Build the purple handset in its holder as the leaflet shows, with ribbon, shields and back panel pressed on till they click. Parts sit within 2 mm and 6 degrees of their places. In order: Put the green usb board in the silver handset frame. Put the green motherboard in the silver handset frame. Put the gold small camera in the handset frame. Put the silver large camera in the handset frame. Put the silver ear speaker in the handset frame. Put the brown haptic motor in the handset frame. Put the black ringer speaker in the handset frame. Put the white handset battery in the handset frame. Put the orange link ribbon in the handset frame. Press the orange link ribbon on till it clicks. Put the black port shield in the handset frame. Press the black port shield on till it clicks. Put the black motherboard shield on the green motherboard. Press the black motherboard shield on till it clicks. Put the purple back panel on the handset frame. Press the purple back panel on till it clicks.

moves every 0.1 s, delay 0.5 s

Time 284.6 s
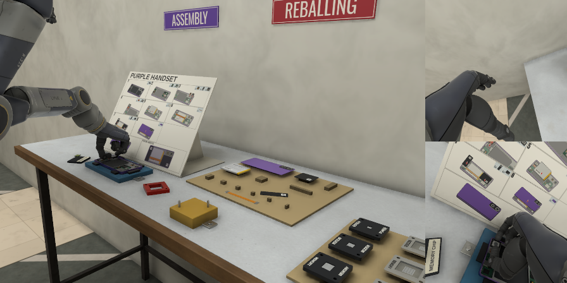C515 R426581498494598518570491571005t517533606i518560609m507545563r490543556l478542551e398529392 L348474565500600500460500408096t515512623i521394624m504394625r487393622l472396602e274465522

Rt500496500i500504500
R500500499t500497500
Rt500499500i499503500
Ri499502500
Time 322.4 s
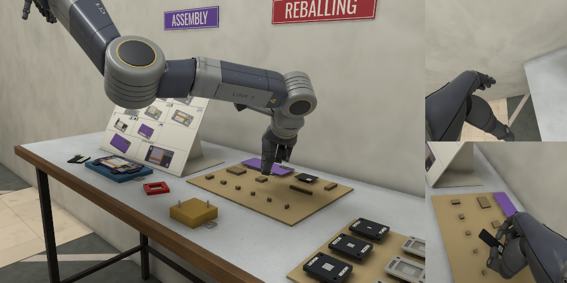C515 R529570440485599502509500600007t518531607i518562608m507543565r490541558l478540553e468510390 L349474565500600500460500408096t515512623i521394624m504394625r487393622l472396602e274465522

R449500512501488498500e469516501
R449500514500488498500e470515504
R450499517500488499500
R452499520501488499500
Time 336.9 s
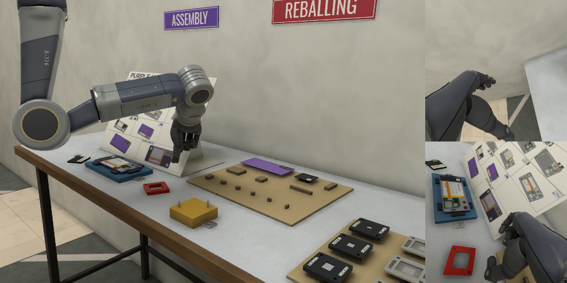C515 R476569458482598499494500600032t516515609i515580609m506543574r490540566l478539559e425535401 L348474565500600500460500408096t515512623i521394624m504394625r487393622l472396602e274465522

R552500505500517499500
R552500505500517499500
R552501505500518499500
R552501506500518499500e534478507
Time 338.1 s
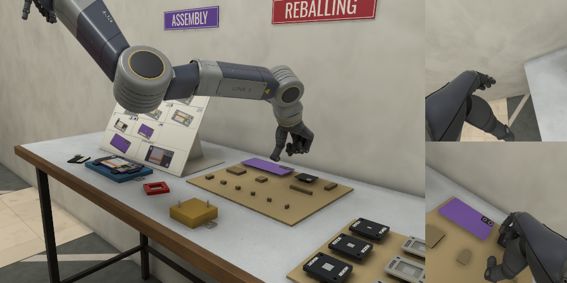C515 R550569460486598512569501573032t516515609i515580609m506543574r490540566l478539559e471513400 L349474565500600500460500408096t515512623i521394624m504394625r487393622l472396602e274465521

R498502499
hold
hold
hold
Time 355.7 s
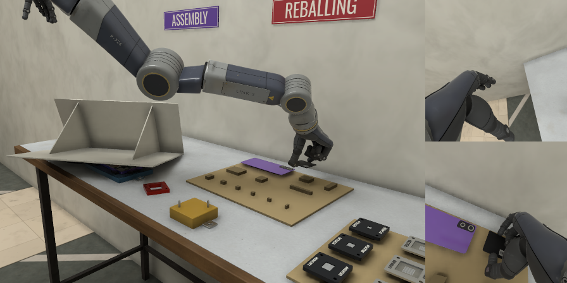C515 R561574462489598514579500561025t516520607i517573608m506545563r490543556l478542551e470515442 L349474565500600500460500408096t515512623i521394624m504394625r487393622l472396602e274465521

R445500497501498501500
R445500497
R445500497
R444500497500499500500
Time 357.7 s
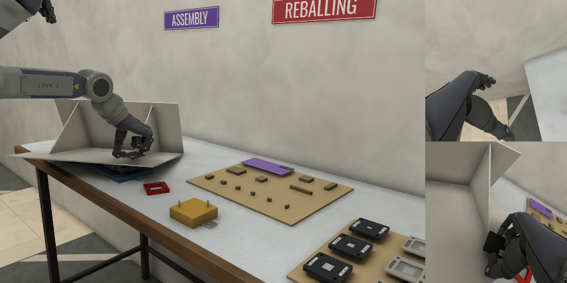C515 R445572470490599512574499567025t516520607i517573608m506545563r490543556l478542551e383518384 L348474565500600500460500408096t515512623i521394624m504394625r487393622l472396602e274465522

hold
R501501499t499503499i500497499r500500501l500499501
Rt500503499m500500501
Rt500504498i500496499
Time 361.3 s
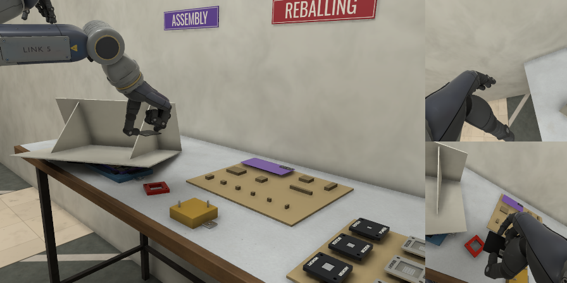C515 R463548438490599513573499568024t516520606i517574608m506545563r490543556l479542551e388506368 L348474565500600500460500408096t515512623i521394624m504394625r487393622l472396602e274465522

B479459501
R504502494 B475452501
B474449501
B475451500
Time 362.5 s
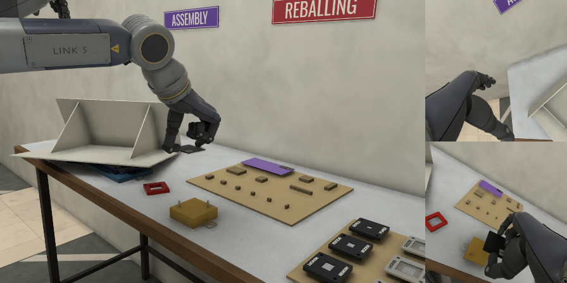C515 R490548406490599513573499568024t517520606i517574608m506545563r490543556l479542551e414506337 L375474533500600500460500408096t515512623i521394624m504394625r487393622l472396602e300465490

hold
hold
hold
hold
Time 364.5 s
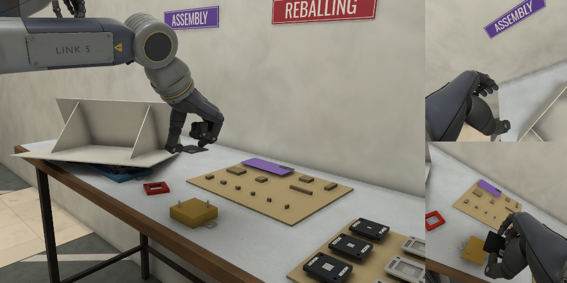C515 R490548405490599512573499568024t517520606i517574608m506545563r490543556l479542551e415506336 L389474532516599506449513415066t515494624i521413626m504413625r488412622l473410609e309478493

L522498493503505490500t500498499i500504499m500502499
L520497493503504490500t501486497i500509498m500504499
L518498493503503490500t500496500i500503500m500501500
L518498493503503490500t501491498i500505499m500503499
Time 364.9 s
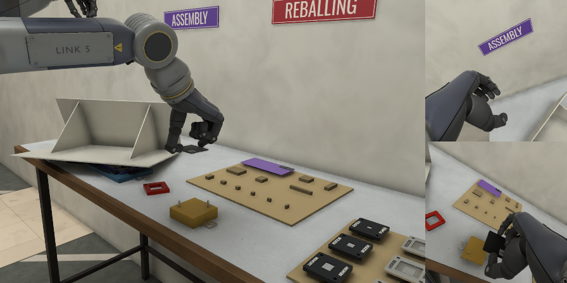C515 R490548406490599512573499568024t517520606i517574608m506545563r490543556l479542551e415506336 L403474530534594509444528422036t515479624i521428626m504428625r488428622l472426609e313486493

L519498492503503490500t499506502i500495501m500499501
L522499490503503487500
L525500487503503484500m500498501
L524502486503502484500t500503500
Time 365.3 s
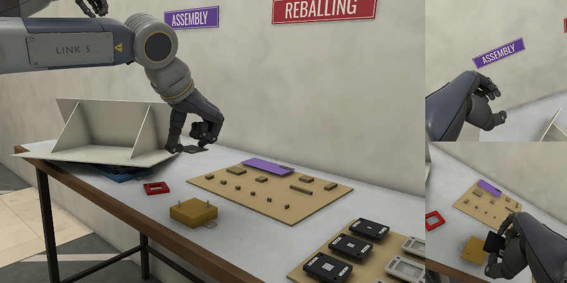C515 R490548406490599512573499568024t517520606i517574608m506545563r490543556l479542551e415506336 L412473528547588510443539427030t515476624i521431625m504430625r488430622l472428609e318493493

L520504487502500485500e513530479
L516506487502499486500
L512509486502498488500
L509513487501497490500
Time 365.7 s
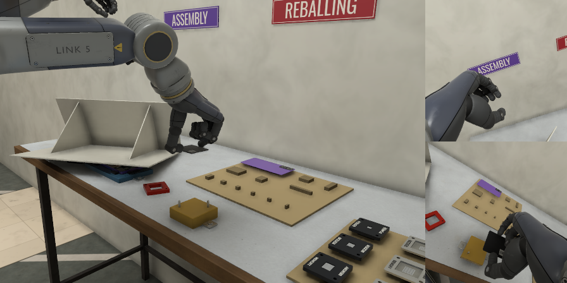C515 R490548406490599512573499568024t517520606i517574608m506545563r490543556l479542551e415506336 L422472525563577511448552432026t515473624i521433625m504432625r488430622l472428609e323502490

L506516487501496491500
L503519486501495493500
L500521486501494495500
L498524485501494497500
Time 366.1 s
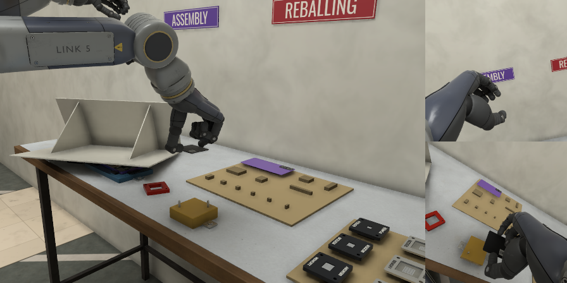C515 R490548406490599512573499568024t517520606i517574608m506545563r490543556l479542551e415506336 L432473520579560513461565435030t515475624i521431625m504431625r488430622l472428609e329516481

L495525484501494499500
L493525484501494501500
L492525484502494503500
L491523483503495503500
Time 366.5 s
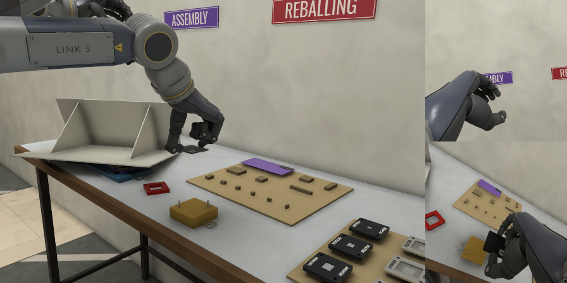C515 R491548405490599512573499568024t517520606i517574608m506545563r490543556l479542551e415506336 L435479515585549519474570434030t515475624i521431625m504431625r488430622l472428609e335529464

L490522483503496504500e536490424
L487524481504496506500e519484436
L484527479506496509500e503481444
L481526478507496511500e490479451
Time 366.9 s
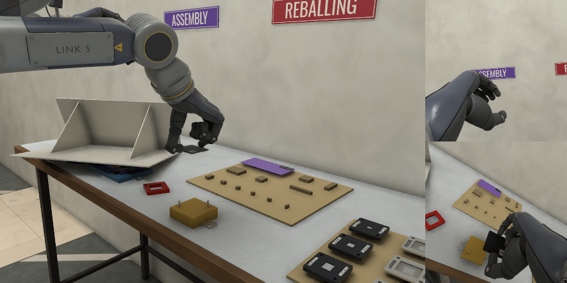C515 R490548405490599512573499568024t517520606i517574608m506545563r490543556l479542551e415506336 L433490509584547528482572433030t515475624i521431625m504431625r488430622l472428609e341538439

L479524477508497512500e477478460
L482518482507499510500e476483473
L491509491504500506500e487492488
L498503499
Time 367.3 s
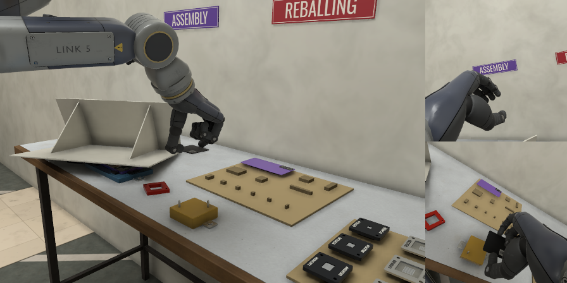C515 R491548405490599512573499568024t517520606i517574608m506545563r490543556l479542551e415506336 L429501502579550537483574435030t515475624i521431625m504431625r488430622l472428609e354534407

hold
L500500501
L498504498501500499500
L496513494502500498500
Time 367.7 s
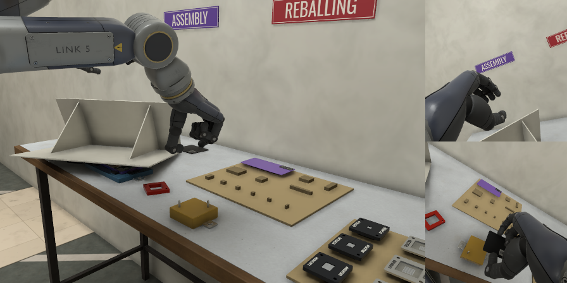C515 R490548405490599512573499568024t517520606i517574608m506545563r490543556l479542551e415506336 L420511493569557546474578443030t515475624i521431625m504431625r488430622l472428609e346526389

L495519492503500498500e459496504
L495516494503499498500e465496506
L495514497e476497505
L496515497501499500500e494495495
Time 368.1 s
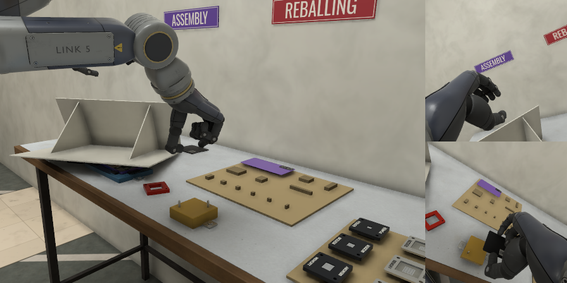C515 R491548405490599512573499568024t517520606i517574608m506545563r490543556l479542551e415506336 L420512492567558546472578444030t515475624i521431625m504431625r488430622l472428609e346525389

L497513497
L497510497502499499500
L497509496503499498500e521491482
L496512495e518491485
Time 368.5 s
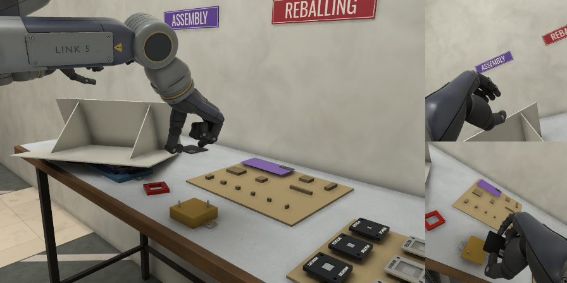C515 R490548405490599512573499568024t517520606i517574608m506545563r490543556l479542551e415506336 L418517490569553549475581447030t515475624i521431625m504431625r488430622l472428609e331524390

L492523491504500498500e527486480
Rt501504500i501494497r500500499l500500499 L487534486506499496500e533484479
L484536481507498495500e523487485
L482534478507498495500e508492492
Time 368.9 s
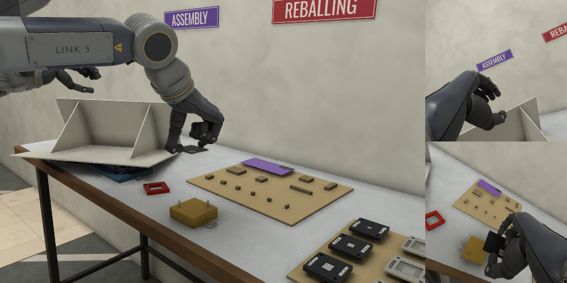C515 R490548405490599512573499568024t517520606i517574608m506545563r490543556l479542551e415506336 L417523489569552551476582448030t515475624i521431625m504431625r488430622l472428609e334521385

L479531476507498495500e500495496
L477529475507498496500e497498498
L477527475507499496500e498500500
L478526475506499496500e499503503
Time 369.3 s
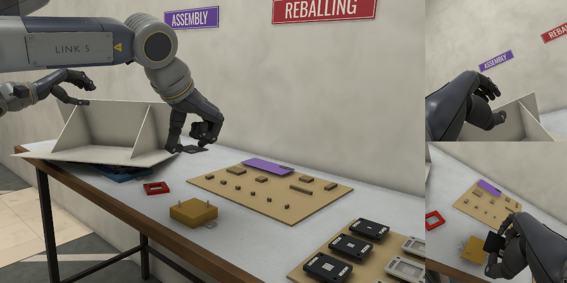C515 R490548405490599512573499568024t517520607i517573608m506545563r490543556l478542551e415506336 L413533485570546555480586453030t515475624i521431625m504431625r488430622l472428609e345515377

L481527477506499497500
L484528480505500498500e494511510
Ri500496499m500500501r500500501l500500501 L490528487e492513513
L496528494e496514514
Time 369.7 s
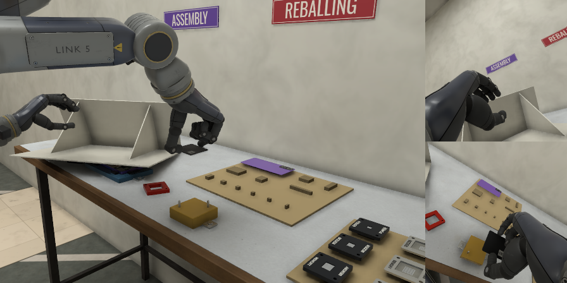C515 R491548405490599512573499568025t517519607i517573607m506545563r490543556l478542550e415506336 L404546475570535562488592462030t515475624i521431625m504431625r488430622l472428609e348512374

L501524500500501500500e501515515
Rt500504498m500499502r500499501l501499502 L505519505e502514515
L508513507
L507507507
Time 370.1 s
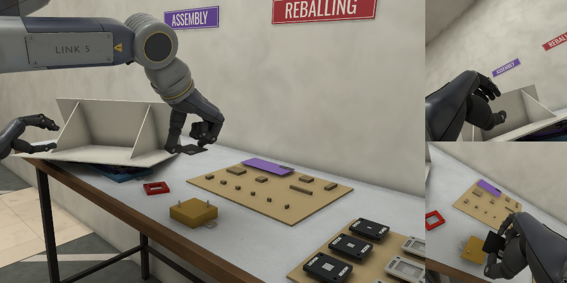C515 R490548405490599512573499568025t517519607i517573607m506545563r490543556l478542550e415506336 L396556465570526566494595469030t515475624i521431625m504431625r488430622l472428609e347515376

hold
hold
hold
L502505503500501499500e505504505
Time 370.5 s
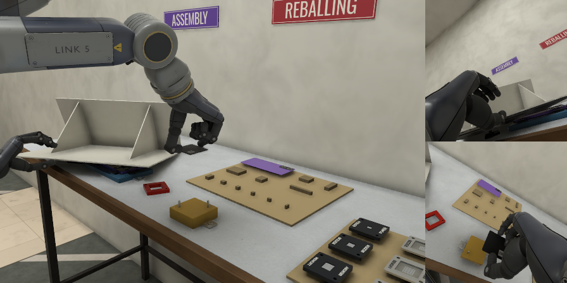C515 R490548405490599512573499568025t517519607i517573607m506545564r490543557l478541552e415506336 L395568464571524566494595471030t515475624i521431625m504431625r488430622l472428609e347521383

L506510506500502499500
L510509510
L512505512
L512503512
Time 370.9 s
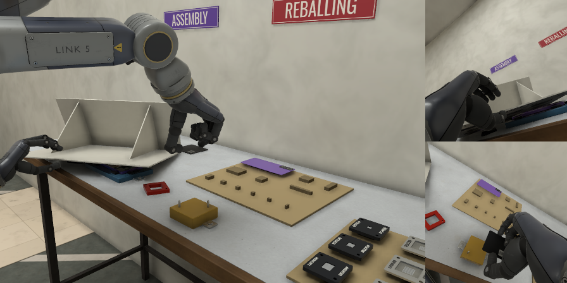C515 R491548405490599512573499568024t518519607i516573607m506544565r490542558l479541553e415506336 L397570465571525566494595471030t515475624i521431625m504431625r488430622l472428609e347522385

L512503511
L510502510
L507501507
L504500504
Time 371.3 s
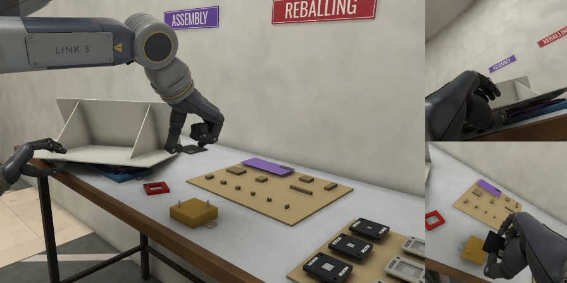C515 R490548405490599512573499568024t518519607i516573607m506544565r490542558l479541553e415506336 L400573468572524565494595471030t515475624i521431625m504431625r488430622l472428609e349525388

hold
Rt499504499r500500501
Lt500496500i500504500m500505500r500504500l500504500
Lt500495500i500505500r500505500l500505500
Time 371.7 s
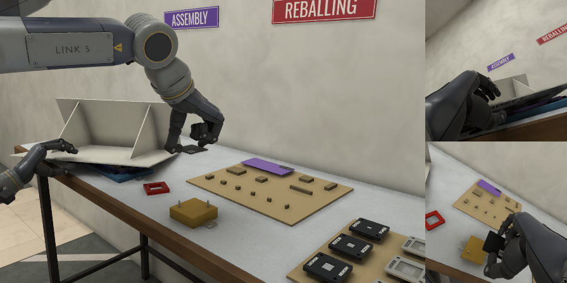C515 R491548405490599512573499568024t518519607i516573607m506544565r490542558l479541553e415506336 L405574472572524565494595471030t515475624i521431625m504431625r488430622l472428609e351528392

Li500505500m500505500r500505500l500505500
Lt500496500i500505500m500505500r500505500l500505500
Lt500496500i500505500m500505500r500505500l500505500
Rt499505499m500501499r500501499l500501499 Li500505500m500505500r500505500l500505500
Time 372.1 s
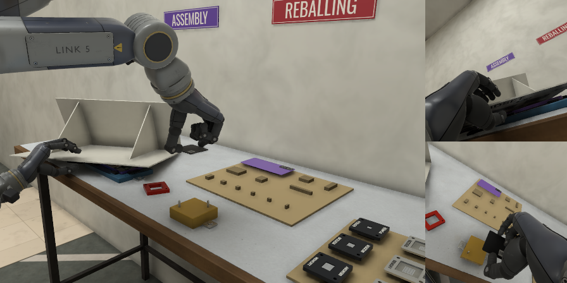C515 R491548405490599512573499568024t518519607i516573607m506544565r490542558l479541553e415506336 L406574474572524565494595471030t515475624i521431625m504431625r488430622l472428609e351528393

Lt500496500i500505500m500506500r500505500l500505500
Rm500501498r500501498l500501498 Lt500496500i500505500m500506500r500505500l500505500
Lt500496500i500506500m500506500r500505500l500505500
Lt500496500i500506500m500506500r500505500l500505500
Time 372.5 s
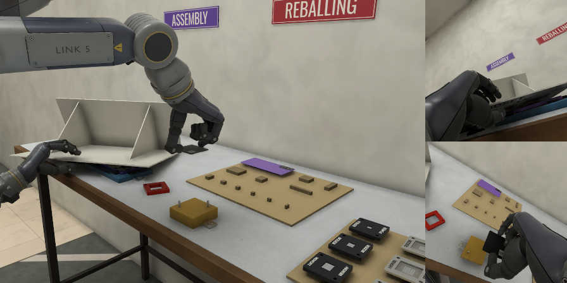C515 R491548405490599512573499568024t517519607i516573607m506544565r490542559l479541553e415506336 L406574473572524565494595471019t515471624i521436625m504436626r488436622l472433609e351528393

Lt500496500i500506500r500505500l500505500
Lt500499500i500502500m500501499r500506500l500506500
Lt501489496i500505497m500503497r500502499l500506500
L500500500t502478491i499510495m500506496r501504498
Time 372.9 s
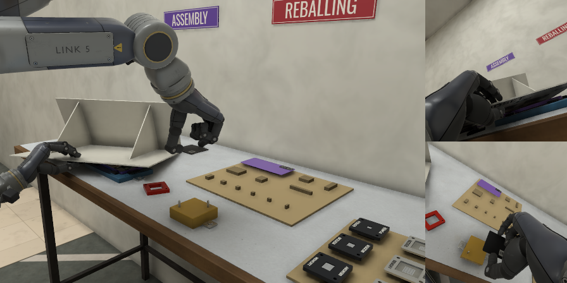C515 R491548405490599512573499568025t516520607i516573608m506545564r490543557l478542552e415506336 L406574473572524565494595471008t515466624i521443626m504443626r488442622l472440609e351528393

Lt503471486i499512493m500507496r501505498l501502499
Lt503472487r501504498l502503499
Lm501507497
Li498511495r501505498l501502499
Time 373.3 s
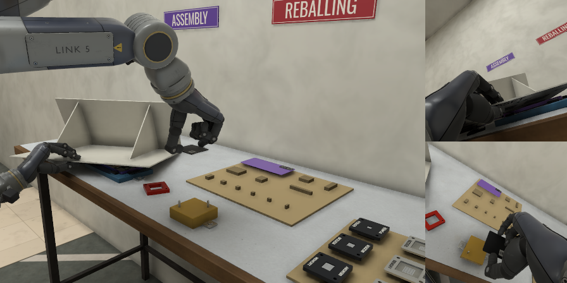C515 R490548405490599512573499568025t516520607i516573608m506545563r490543556l478542551e415506336 L406574473572524565494595471002t515464625i521448626m504447626r487447623l472446609e351528393

Lr500504498l501503499
L499499500
L499492502497500500500
L500484503495500500500e496490484
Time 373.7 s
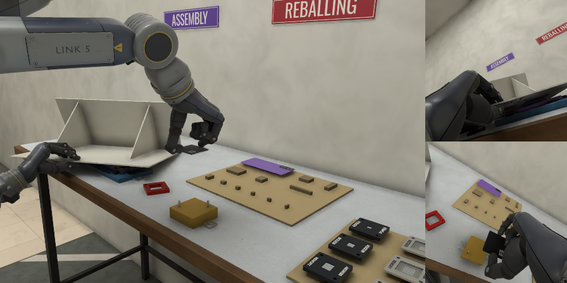C515 R491548405490599512573499568025t516520607i516573608m506545563r490543556l478542551e415506336 L406574473572524565494596471000t515462624i521450624m503448624r488447622l472448609e351528393

L500481504494500500500e491489484
L499480505494500500500
L494473509492503501500
L489467514490505501500e492486483
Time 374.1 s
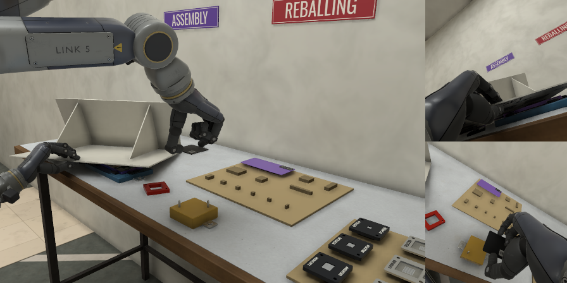C515 R491548405490599512573499568025t516520607i516573608m506545563r490543556l478542551e415506336 L406574473572524565494596471000t515462624i519450624m504448625r487447622l471448610e351528393

L487464518490506501500e489489488
L487465521490507502500e481495496
L489466523489507502500e474500503
L491467525489506502500e470504511
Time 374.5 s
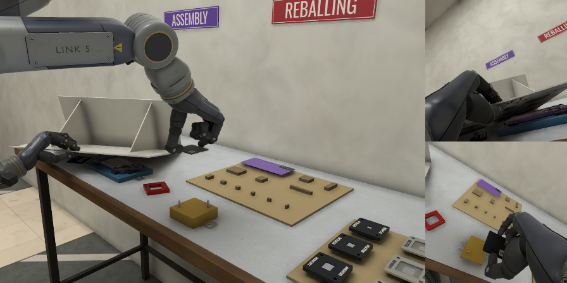C515 R491548405490599512573499568025t516520607i516573608m506545563r490543556l478542551e415506336 L406567475572530562492593464000t515462624i519450624m504449625r487447622l471449610e349523386

L493468526490506502500
L495469527490506503500
L501471526490504503500
L508472525490501503500i501514494l499501500
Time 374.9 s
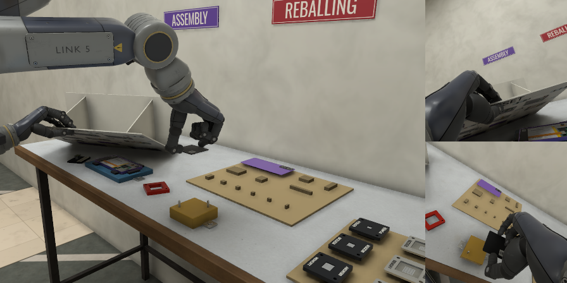C515 R491548405490599512573499568025t516520607i516573608m506545563r490543556l478542551e415506336 L401552482576542550484586452000t515462624i519450625m504449625r487448621l472450609e342519381

L511474524490499503500
L511476523491499503500
L507484516494499502500r500501500l501501500
hold
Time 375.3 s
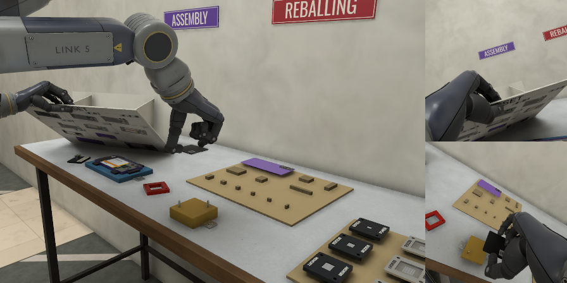C515 R490548405490599512573499568025t516520607i516573608m506545563r490543556l478542551e415506336 L399540491578551537476578443000t515461624i519449625m504449625r487449621l472450609e329522389

L500500499499500500500
hold
L500500500t502473488i499516493r501502500
L504492512495501501500t503469484i499519491m501508496r501502499
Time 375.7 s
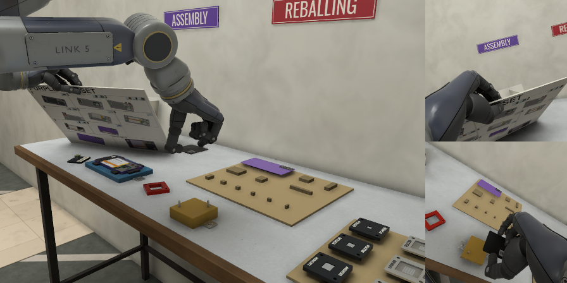C515 R490548405490599512573499568025t516520607i516573608m506545563r490543556l478542551e415506336 L402528503575560527470567432000t516461623i520448625m504449625r487450621l471451609e322528405

L508482528489501503500t503468484i499520491m501509496
L509480536486500504500t503468483i499521490r500502499
L509483537486500505500i498520490
L510485536486500505500
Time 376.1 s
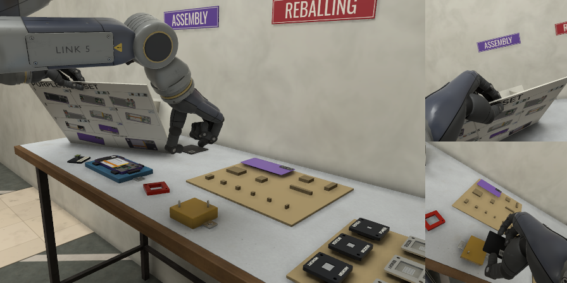C515 R490548405490599512573499568025t516520607i516573608m506545563r490543556l478542551e415506336 L403526504574562526470565430000t516461623i520448625m504449625r487450621l472452609e324530407

L511487536485500505500
L512487535486500504500
L514487532487501504500
L517487526487501504500
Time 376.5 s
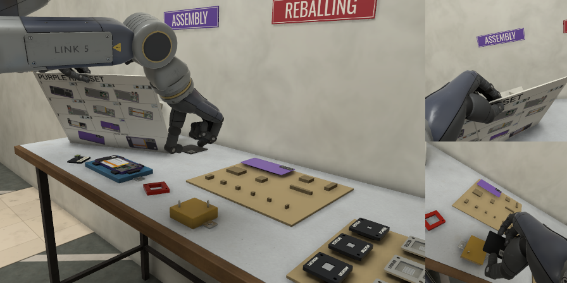C515 R490548405490599512573499568025t516520607i516573608m506545563r490543556l478542551e415506336 L406520514573567516467554423000t517460623i521448626m505449625r488451621l472452609e341537420

L519487519488501504500
L521489511489502505500e521477527
L522493505490502505500e518480520
L525497498491504504500t500469484i497522490m499509495l501501499
